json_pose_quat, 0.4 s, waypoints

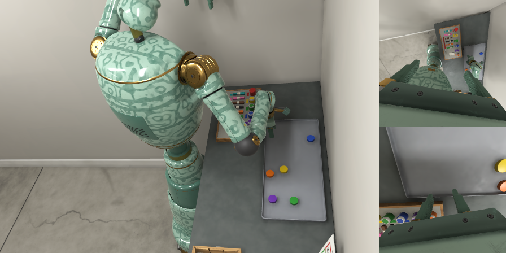R 246 -372 78, 4 -4 -100, -83 -55 -1, 46. L 345 -48 637, 0 0 -100, 0 -100 0, 110. Base. Camera -741 -918 1390, 48 51 -72, 53 -82 -23
{"right": {"position": [0.246, -0.372, 0.078], "rotation": [0.007, 0.880, -0.474, 0.025], "gripper": 0.046}, "left": {"position": [0.345, -0.048, 0.637], "rotation": [0.001, 1.000, 0.000, -0.001], "gripper": 0.110}, "base": [0.000, 0.000, 0.000]}

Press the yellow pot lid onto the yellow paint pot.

{"right": {"position": [0.123, -0.482, 0.054], "rotation": [-0.002, 0.835, -0.550, 0.001]}}
